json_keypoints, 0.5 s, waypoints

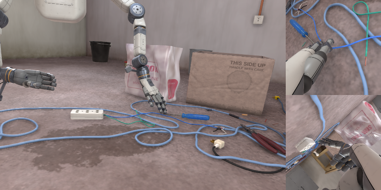R 391 -25 122, 74 67 3, -64 72 -28, 50, tips 15 14 124, 21 79 125, 4 79 125, -12 80 122, -27 82 109. L 344 411 14, -16 -13 -98, -75 -63 20, 30, tips 55 -104 75, 27 -144 97, 4 -153 101, -18 -142 102, -40 -123 85. Camera 1246 157 329, -93 25 -26, 24 97 7
{"right": {"points": [302.2, -106.2, 118.8, 413.3, -50.5, 132.1, 368.5, -0.4, 112.6], "thumb": [14.7, 14.2, 124.5], "index": [21.0, 78.9, 125.1], "middle": [4.1, 79.4, 124.8], "ring": [-12.4, 80.1, 121.7], "little": [-27.4, 81.8, 108.8]}, "left": {"points": [363.0, 426.9, 131.9, 325.8, 395.1, 19.6, 362.8, 426.6, 9.4], "thumb": [55.3, -103.8, 74.8], "index": [26.9, -143.5, 96.6], "middle": [4.4, -153.3, 101.4], "ring": [-17.6, -141.6, 101.8], "little": [-39.9, -122.8, 85.2]}}

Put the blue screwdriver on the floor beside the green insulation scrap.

{"right": {"points": [302.1, -106.4, 118.6, 413.2, -50.6, 131.9, 368.4, -0.6, 112.5], "thumb": [14.8, 14.0, 124.7], "index": [21.0, 79.1, 125.1], "middle": [4.1, 79.6, 124.8], "ring": [-12.4, 79.9, 121.7]}, "left": {"points": [377.4, 446.2, 126.6, 342.1, 415.6, 13.6, 377.3, 446.0, 4.3], "thumb": [55.4, -104.2, 75.1], "index": [26.9, -143.6, 96.5], "middle": [3.7, -147.7, 108.0], "ring": [-18.0, -144.6, 97.7], "little": [-40.2, -122.3, 85.7]}}
